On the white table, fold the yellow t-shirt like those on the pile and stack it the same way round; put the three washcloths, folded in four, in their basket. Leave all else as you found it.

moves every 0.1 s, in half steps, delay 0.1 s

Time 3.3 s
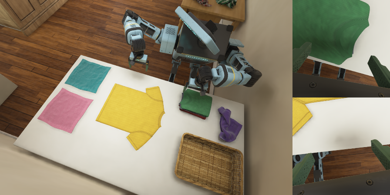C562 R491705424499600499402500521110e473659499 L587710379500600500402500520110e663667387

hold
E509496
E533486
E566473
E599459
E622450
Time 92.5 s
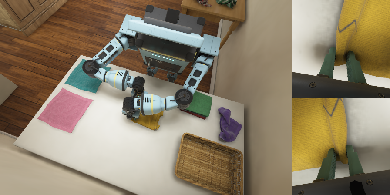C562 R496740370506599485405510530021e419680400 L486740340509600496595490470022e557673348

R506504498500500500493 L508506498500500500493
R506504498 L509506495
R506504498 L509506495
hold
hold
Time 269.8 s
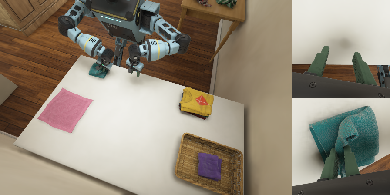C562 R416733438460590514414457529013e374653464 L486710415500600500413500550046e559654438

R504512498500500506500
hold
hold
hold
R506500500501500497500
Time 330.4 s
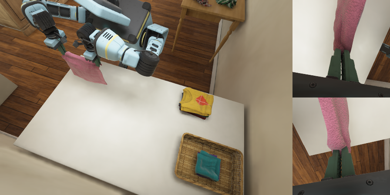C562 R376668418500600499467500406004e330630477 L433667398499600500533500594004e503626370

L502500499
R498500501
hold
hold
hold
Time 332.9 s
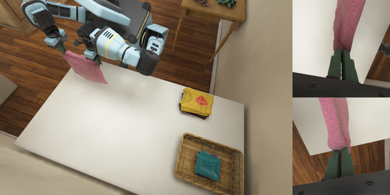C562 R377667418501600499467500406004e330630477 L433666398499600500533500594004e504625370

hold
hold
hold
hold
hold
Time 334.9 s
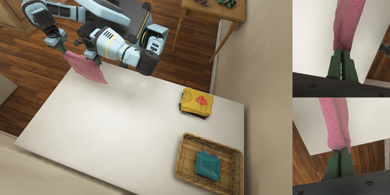C562 R377667418500600499467500406004e330630477 L433667398499600500533500594004e504626370

R495530497 L500532494
R495530494 L501530492
R494530492 L499530490
R492530491501500502500 L498530489
R491528487503500500500 L497530484502500499500
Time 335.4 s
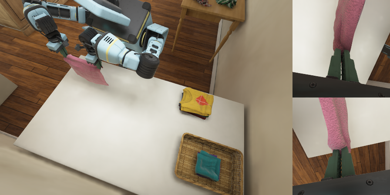C562 R376675417500600500467500406004e329634476 L433675397499600500533500594004e504630368

R489526481504500499500 L495528478503500497500
R488524476 L494526474503500497500
R487524472503500500500 L492526470503500497500
R486524468504500502500e507504478 L490526467503500497500
R486526465506500500500e509504474 L489528465505500496500e495516497
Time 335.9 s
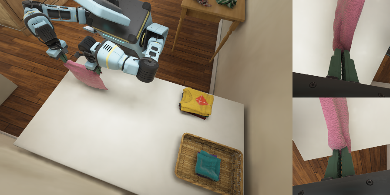C562 R374681411502600502467503406004e329637472 L431681391500600503533498594004e504635366

R487526466 L489528465
R487528469503500500500 L489528465503500497500
R487530469503500500500 L490530467503502497500
R488530468504500499500 L490532467503502497500
R487528466504500499500 L490532467503500497500
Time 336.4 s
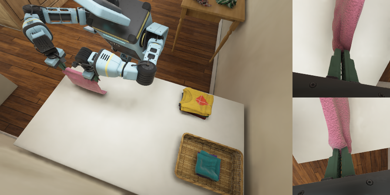C562 R371689402502600505467506406004e332640466 L428688382502600506533494594004e502640365

R487530466504500499500 L490532467
R487532469 L490532467504500499500
R487532469503500500500 L488532468
R487530466504500499500 L488532468503500497500
R488532468e515508471 L490534467503500497500e487516500
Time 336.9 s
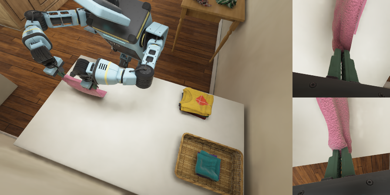C562 R368697394504600509467509406004e334644459 L425696374503600509533490594004e500646364

R488532468503500500500 L489534465e486510502
R488530468503500500500 L488532468502500499500e486514502
R488530468 L488532468502500499500
R488530468 L488532468
R490528469503500500500 L488530468500500500500
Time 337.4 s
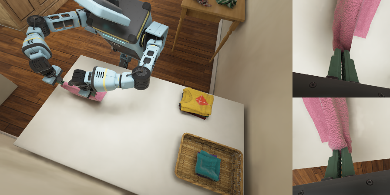C562 R364706384504599511467512406004e339649450 L422705364504599512533487594004e496651365

R489528472 L490530469
R489528472 L490528469502500499500
R489526472500500500500 L489528472
R491526474 L491528474
R494524474 L491526474500500500500
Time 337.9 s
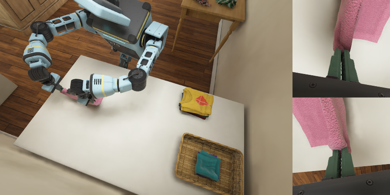C562 R361713377504599513467514407004e343652445 L419712357505599513533486593004e492655366

R492524475502500499500 L492524475
R492522475 L492522475
R493522477 L492522478500500500500
R492520478 L493522480
R493520480 L493520480502500499500
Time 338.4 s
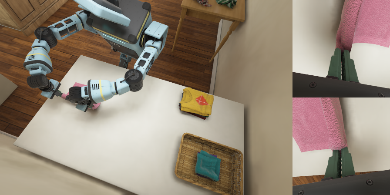C562 R359719370505599514467514407004e348657439 L417719350505599513533486593004e487659367

R494518481 L493516482
L497510490
hold
hold
R500500500502500499500
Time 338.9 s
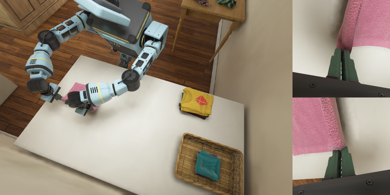C562 R358723367505599513467514407004e352659436 L416722347506599514533485593004e483662369

hold
hold
R499492508497500503500 L502492509497500503500
R500486516493500504500e471478525 L503486516493500504500
R500482521490500503500 L504482520490500503500e525478489
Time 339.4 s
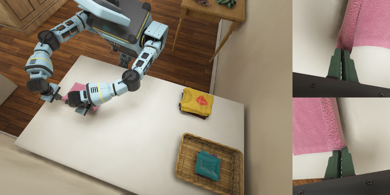C562 R358722368504599512467513406004e349657438 L416721348504599512533487594004e486660367

R501482523490500503500 L504484523490500503500e523478490
R501486523488500505500 L505486525490500503500
R502488524488500505500 L507490523490500503500
R504494526488500505500 L508492525490500503500
R505498527487500506500 L508496528487500503500
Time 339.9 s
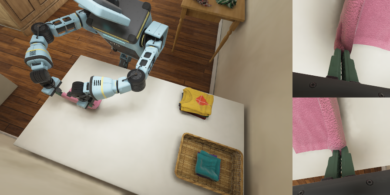C562 R359718373501600502467503406004e342654446 L417718354501600503533497594004e492656366

R505502530485500505500 L508502530487500503500
R505506533485500505500 L507504533485500505500
R505508533487500506500 L510506533485500505500
R506508534487502506500 L511508535485500505500
R504510536487502506500 L511510535485500505500e511488498
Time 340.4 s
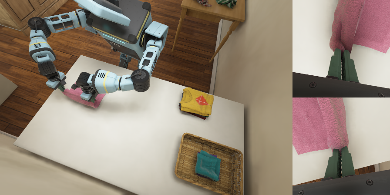C562 R361719382496599489467489406004e334653457 L419718362496599490533510594004e497654364

R503512534485500505500 L510510533485500505500
R505512533485500505500 L509512532485500505500
R505514530485500507500 L510514531485500505500
R502518527485500507500e488504529 L511516528487500503500
R502522527487500506500e489506528 L509520526484500503500
